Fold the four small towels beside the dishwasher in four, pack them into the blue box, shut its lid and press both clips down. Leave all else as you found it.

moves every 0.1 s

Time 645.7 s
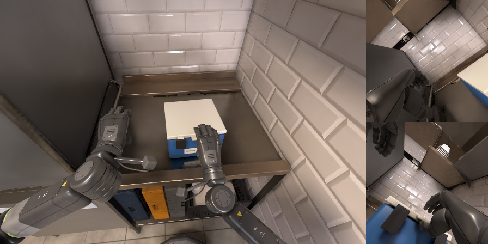C546 R514613342485539591494408539028t515526624i521569626m504569626r488569621l473571609e583631239 L457596336493573568508568427060t515491624i521416625m504416625r488415622l473413609e393607260 E494546

R501501498
R501503498
R500504498t500509498
R500505499
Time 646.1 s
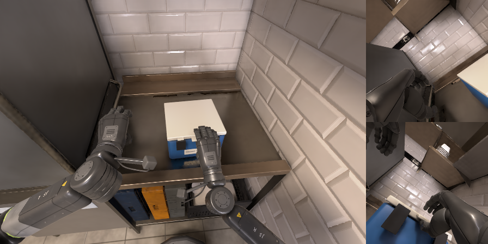C546 R514615342485539591494408538027t515527624i521569626m504569626r488569621l473571609e583631239 L457595336493573568508568427060t515491624i521416625m504416625r488415622l473413609e393607260 E494546

R500506499
R501506499t500507499
R501506498t501505499
R501505493t500502500
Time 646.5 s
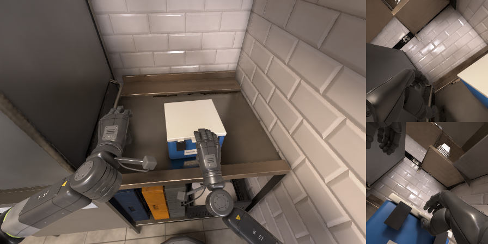C546 R514618340485539591494408539021t515532623i521569626m504569626r488569621l473571609e584630238 L457596336493573568508568427060t515491624i521416625m504416625r488415622l473413609e393607260 E494546

R502503488t500499500
R503501485t500498501
R503499485t500496501
R502500491t500494501
